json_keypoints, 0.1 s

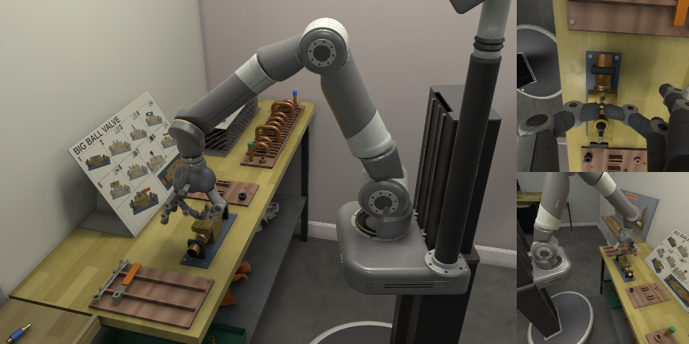R 544 -78 106, 0 0 -100, 97 -25 0, 4, tips 0 -16 158, 30 95 176, 0 11 160, -30 95 176. Base. Camera 306 1044 932, 5 -85 -52, -100 -3 -4
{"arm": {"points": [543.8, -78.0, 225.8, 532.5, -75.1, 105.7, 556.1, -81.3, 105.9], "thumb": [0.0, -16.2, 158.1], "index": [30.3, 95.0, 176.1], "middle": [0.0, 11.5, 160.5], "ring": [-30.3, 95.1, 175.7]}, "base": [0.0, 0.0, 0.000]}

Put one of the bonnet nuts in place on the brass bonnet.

{"arm": {"points": [543.7, -80.4, 215.0, 534.5, -78.0, 95.0, 553.9, -83.1, 95.0], "thumb": [0.0, -10.3, 154.8], "index": [30.3, 94.7, 176.2], "middle": [0.0, 2.6, 155.9], "ring": [-30.3, 95.2, 175.6]}, "base": [0.1, 0.0, 0.000]}
